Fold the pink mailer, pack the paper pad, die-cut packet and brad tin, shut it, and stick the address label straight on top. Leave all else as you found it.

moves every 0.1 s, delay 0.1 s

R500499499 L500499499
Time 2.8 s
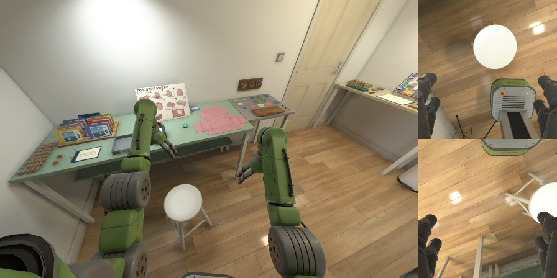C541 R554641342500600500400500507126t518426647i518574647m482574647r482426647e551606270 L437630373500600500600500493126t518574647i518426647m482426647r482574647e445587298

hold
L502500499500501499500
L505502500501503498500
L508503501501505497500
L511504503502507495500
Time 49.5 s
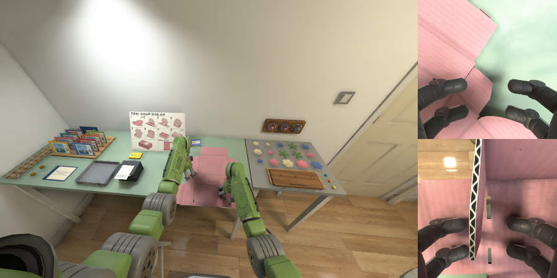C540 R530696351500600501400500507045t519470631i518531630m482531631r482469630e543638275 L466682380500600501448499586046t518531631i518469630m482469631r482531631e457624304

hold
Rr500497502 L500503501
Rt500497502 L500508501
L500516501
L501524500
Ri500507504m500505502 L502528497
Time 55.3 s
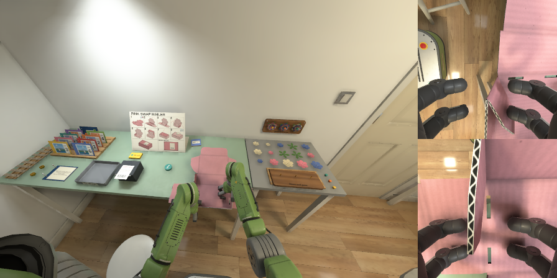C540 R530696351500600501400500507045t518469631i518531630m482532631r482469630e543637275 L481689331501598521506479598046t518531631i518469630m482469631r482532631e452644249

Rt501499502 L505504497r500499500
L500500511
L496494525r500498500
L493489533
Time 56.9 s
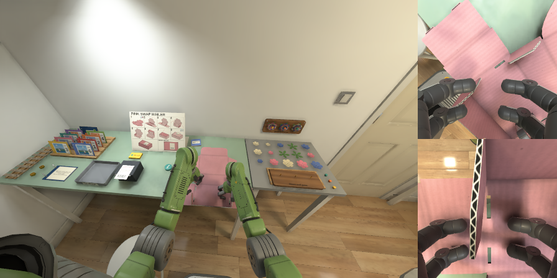C540 R530696351500600501400500506045t518470631i518531630m482531631r482469630e543638275 L477671355501600506573495568028t518523631i518479630m482468631r482521631e459630278

Rr500496503 L502500523494532501500t500496497i500511495m500512496r500489495
L502500523494532500500t500499500i500500501m500503500r500500501
L501500523495531500500t500498501i500497502m500504501r500503502
L501500523495530499500m500503501r500505502
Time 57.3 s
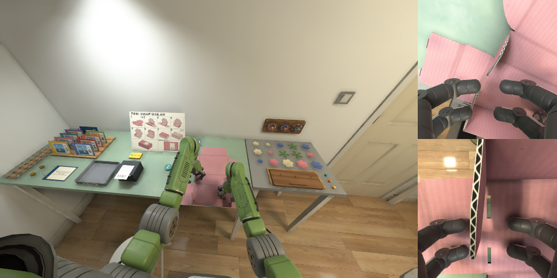C540 R530696351500600501400500506045t518470631i518531630m482531631r482469630e543638275 L478671364500600496596501527022t518521630i518483629m482474630r482517629e461621291

Rt501499502 L501500518495525498500m500504500
L501499513497518499500i500499500m500504500r500501500
L501500507499510499500
Rt500498502
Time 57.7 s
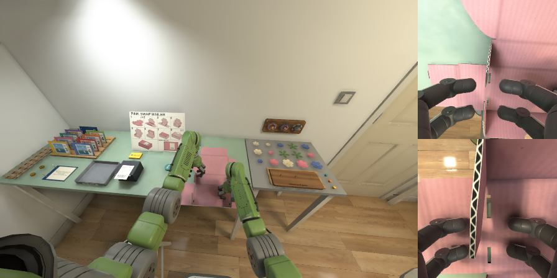C540 R530696351500600501400500506045t519470631i518531630m482531631r482468631e543637274 L478670371499599490600500494025t518521631i518479631m482478630r482521631e463613302

hold
hold
L500506503
L500513505
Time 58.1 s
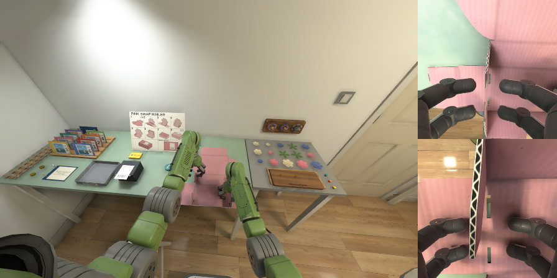C540 R530696351500600501400500506045t519470631i518531630m482531631r482468631e543638275 L478671371500600490600500493026t518521631i518479631m482478630r482521631e463613303

L500520506500501500500
Rr500497503 L501525506
Rt499498502 L501527506
L501525505t500498500i500503500m500502501r500497500
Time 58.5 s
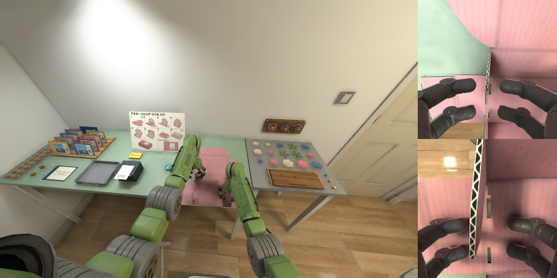C540 R530696351500600501400500506045t519470631i518531630m482531631r482468631e543638275 L479680373500599489600500492026t518521631i518479631m482479630r482521631e463615305

L500519504t500496500i500505500m500504501r500495500
L500513503t500496500i500505500m500505500r500495500
L500507502t500497500i500505500m500505500r500495500
Rm500499500 Lt500497500i500505500m500505500r500495500
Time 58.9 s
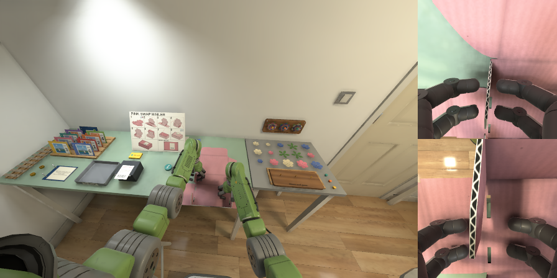C540 R530696351500600501400500506045t518470631i518531630m482531631r482468631e543638275 L478687375499599490600500492017t518517631i518484631m482483631r482516631e463616307

Rt500497502m500499500 Lt500497500i500505500m500505500r500495500
Rm500499500 Lt500497500i500505500m500505500r500495500
Rt501497502m500500501 Lt500496500i500505500m500505500r500495500
Rm500500501 Lt500496500i500505500m500505500r500495500
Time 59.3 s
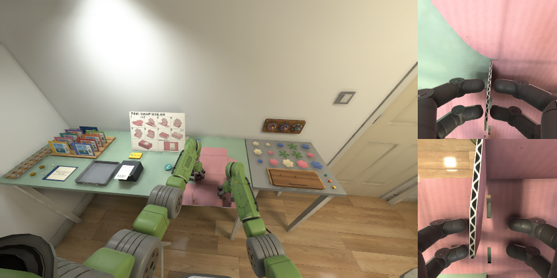C540 R530696351500600501400500506045t518470631i518531630m482531631r482468631e543637275 L478687375500599490600500492008t518513631i518489631m482488631r482510631e463617307

Lt500496500i500505500m500505500r500495500
Lt500496500i500504500m500503500r500496500
L500500497502500500500t500500499i500501499m500501499r500499499
Rm500501500 L500500492504500500500t500496496i500508494m500509494r500491494
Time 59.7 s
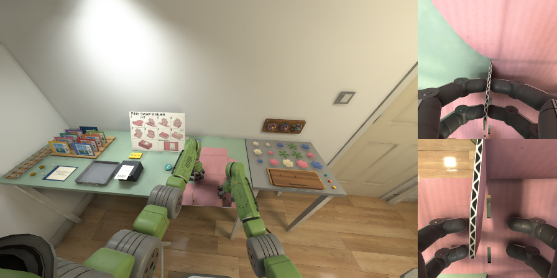C540 R530696351500600501400500506046t519469631i518531630m482531631r482468631e543638275 L478687375500600490600500492000t518509631i518493632m482491632r482507632e463617306

Rr500498502 L500500488508500500500t500491493i500516488m500517488r500484488
L499500487513500499500t500488492i500520486m500521484r500479484
Rt499498502r500498503 L499500488516500499500m500520485
L500501490517500499500r500478483
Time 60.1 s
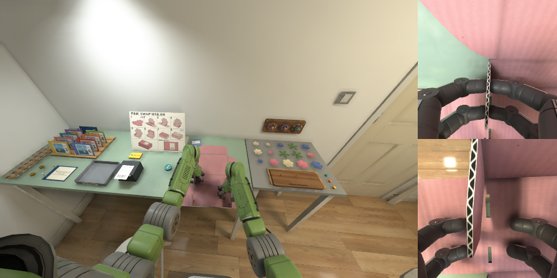C541 R530696351500600501400500507048t519469631i518533630m482531630r482469630e543637274 L478687370501600506600500493000t518508629i518494630m482493630r482508631e461625294

Ri500507506 L501502491517501499500
R502513495i500506506 L501503492517501499500
R502507495 L501504492518500499500t500490493
R503500495 L500505492518500499500
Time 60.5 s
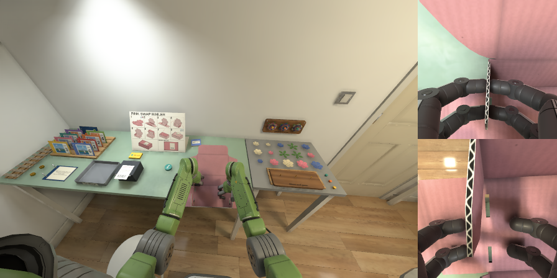C540 R530696351500600501400500507048t518469631i518533631m482531631r482469631e543637275 L478687368503595532600500493000t518508629i518494630m482493630r482508631e458635276

R503495495i500505504 L500506492518501499500
R502491496t501503499i500495500m500495499r500504499 L500507491518501499500
R501489498t501509496i500483493m500487495r500514494 L500508491518500499500
R500490499t500510496i500480492m500486495r500515494 L499509492516500499500
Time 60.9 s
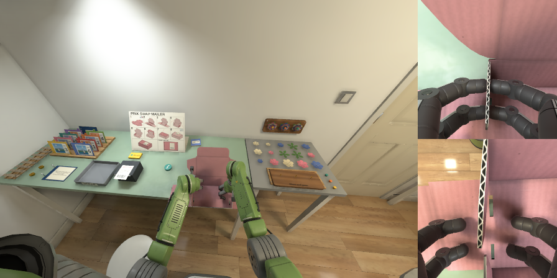C541 R531693349500600500400500507048t518469632i518533634m482529630r482470632e543637273 L478687365504583556600500493000t518508629i518494630m482493630r482508631e454642258

R500493499t500498499i500502498m500500501r500502499 L499508494513500499500
R500495500t500499501i500504501m500500504r500502502 L500508495509500499500
R501498500500501500500t500504501i500499502m500499503r500502502
R500499500t500506501i500496501
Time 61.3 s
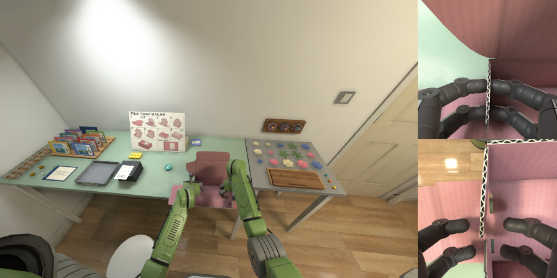C541 R531691349500600500400500507037t519473630i518526630m482522630r482478630e543636273 L478688364505572570600500493000t518508629i518494630m482493630r482508631e451645247

R500500499t500506500i500495500m500495500r500505500
Rt500504500i500495500m500496500r500505500
Rt500503500i500495500m500496500r500505500
Rt500503500i500495500m500496500r500505500
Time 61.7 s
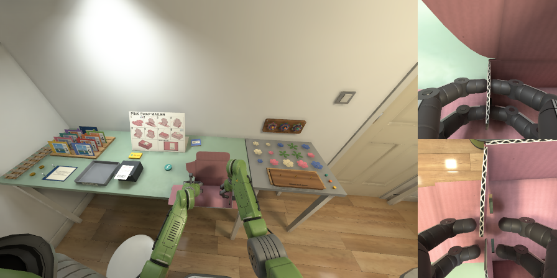C541 R531691349500600500400500508022t519481630i518520631m482517630r482484630e543636273 L478688364505571570600500493000t518508629i518494630m482493630r482508631e451645246

Rt500503500i500495500m500496500r500505500
Rt500504500i500495500m500496500r500505500
R500499499t500504500i500495500m500496500r500505500
R500499498t500504500i500495500m500496500r500505500
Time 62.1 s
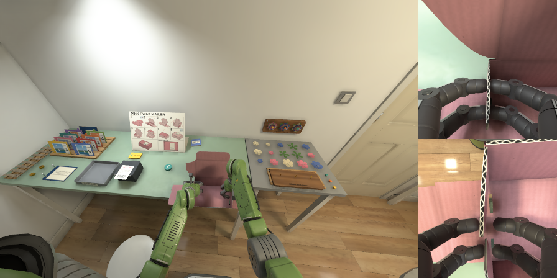C541 R531691349500600500400500508012t519485631i518514631m482512630r482490630e543636273 L478688364505571570600500493000t518508629i518494630m482493630r482508631e451645247

Rt500504500i500495500m500496500r500505500
Rt500504500i500495500m500496500r500504500
Rt500504500i500495500m500501500r500499500
Rt500505500i500495500m500501500
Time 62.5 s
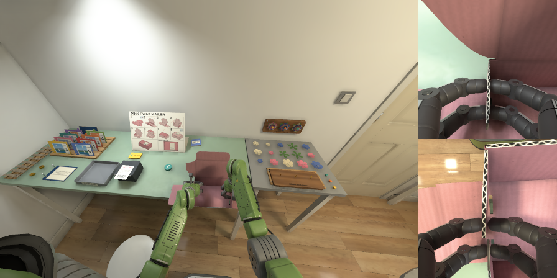C541 R531690349500600500400500508002t519490631i518508631m482510631r482493631e543636273 L478688364505571570600500493000t518508629i518494630m482493630r482508631e451645247

Rt500501499i500497498m500496498r500504498
R500501500500500499500t500506495i500490492m500488493r500513492
R500503500500500497500t500511491i500483486m500481488r500519487 L500505499498500500500
R499506500499500495500t500513491i500481486m500480487r500520486 Lt500490494m500519486r500478482
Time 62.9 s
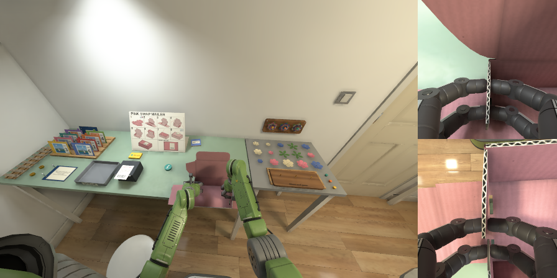C541 R531691349501600500400501508000t519492630i518506630m482509630r482494630e543636273 L478688364505572570600500493000t518508629i518494630m482493630r482508631e451645247

R499510499499500492500t500512492m500480487 L500505500497500501500
R500514498499500491500 L500504500496500501500
R501519498499500492500 Lr500477481
R502523497498500493500r500520486 L500504501496500500500
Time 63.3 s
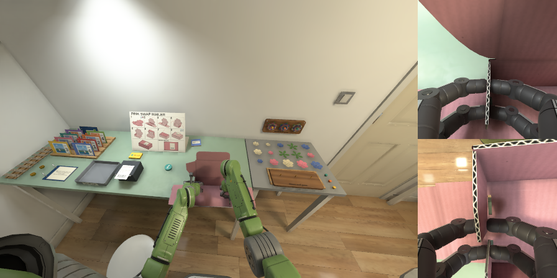C540 R530692350511599501401511507000t519492629i518506629m482509628r482494629e541636275 L478688365505573568600500493000t518508629i518494630m482493631r482507631e452645249

R502525496497501493500 L500503501496500500500
R502524495497501494500 L500503502496500500500t500490495i500519488m500519485r500477480
R502521495497501496500 L500502502496500500500
R502519494m500483494 L500502502
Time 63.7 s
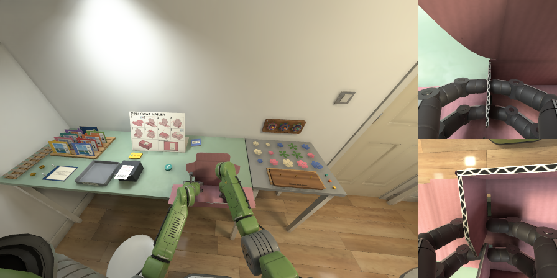C540 R530695351519598501402519507000t519491630i518506629m482507624r482492629e539636276 L478688364505575566600500492000t518508629i518494629m482493631r482507631e452644250

hold
hold
Lt500495498i500510495m500511493r500487491
Lt500501500i500501500m500501500r500499500
Li500499500m500499500r500501500
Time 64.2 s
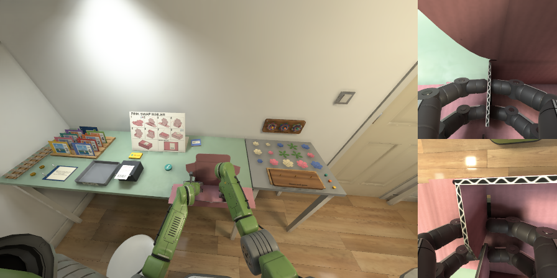C540 R530696351519598501402519507000t519491630i518506629m482507624r482492629e539636277 L478689365506575565600499492000t518508629i518494629m482493631r482507631e452644250

L501501502498500501500t500502500i500498500m500498499r500502500
R503515494498500498500 Lt500502500i500498500m500498499r500502499
L501500502t500503500i500497500m500498499r500503499
Lt500508500i500490500m500490499r500509499
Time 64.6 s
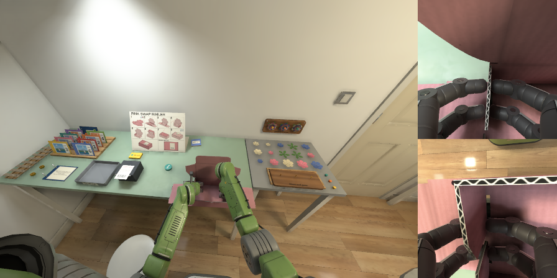C540 R530696351518598500402518508000t519491630i518505629m482507626r482492630e539636277 L478689364505577564600500492002t518511629i518492630m482491631r482509632e452644251

Lt500512501i500486501m500486500r500513500
R503515494498500497500 Lt500509501m500489500
Lr500506500
Li500497500
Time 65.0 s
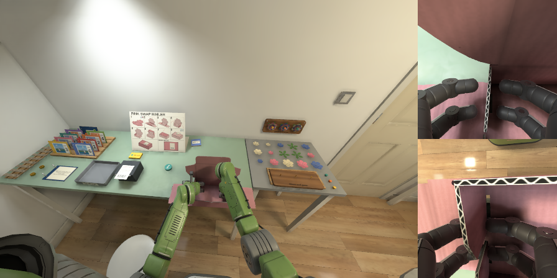C540 R530696351518598500402518507000t519491630i518505629m482507627r482492630e539636277 L478689365505577564600500492026t518522630i518480630m482479631r482521631e453644251

hold
hold
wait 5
L500497498t500505500i500495500m500495500r500505500
L500491493t500508500i500492500m500492500r500508500
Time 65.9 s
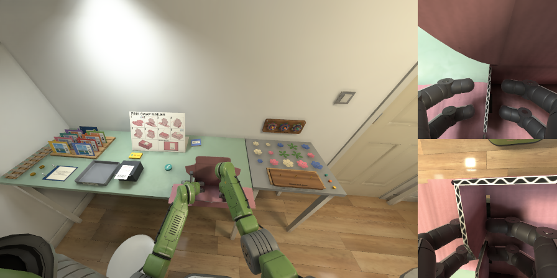C540 R530696351518598500402518507000t519491630i518505629m482507627r482492630e539636277 L478689364505577564600500492030t518523630i518477631m482477631r482523631e453644251

L499483486500499499500t500507501
L498476480499498499500t500503500
L495477480498493496500t500501500
L490484485497487491500
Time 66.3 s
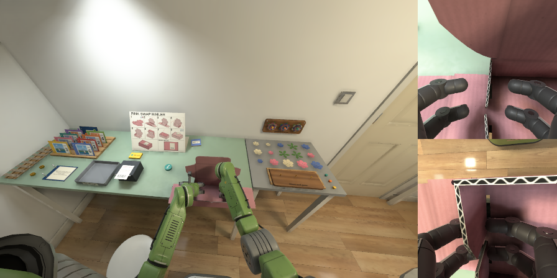C540 R530696351518598500402518507000t519491630i518505629m482507627r482492630e539636277 L477680358505577564600498495045t518531631i518469631m482470631r482530631e451643246

L485493491497480487500
L482499495496475484500
L480502497496472482500
L479503498496471482500
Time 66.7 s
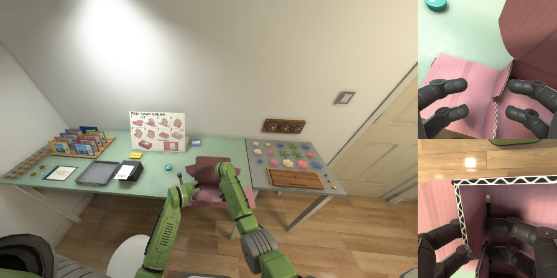C540 R530696351518598500402518507000t519491630i518505629m482507627r482492630e539636277 L470678354502579561594478526046t518531631i518469631m482469631r482531631e450642243

L480503498496470482500
L480503498496470483500
L480503498497470484500
L480502498498470484500
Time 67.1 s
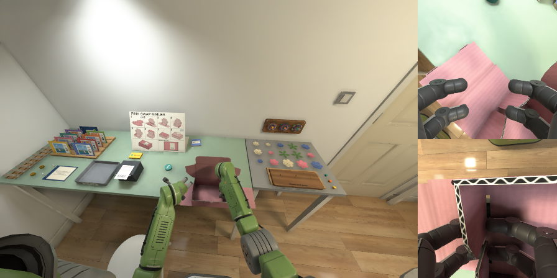C540 R530696351518598500402518507000t519491630i518505629m482507627r482492630e539636277 L460679352498583556565458564046t518531631i518469631m482469631r482531631e450643243

L479503497498471485500
L478506495498473486500
L477512489498478489500
L476519482499485493500
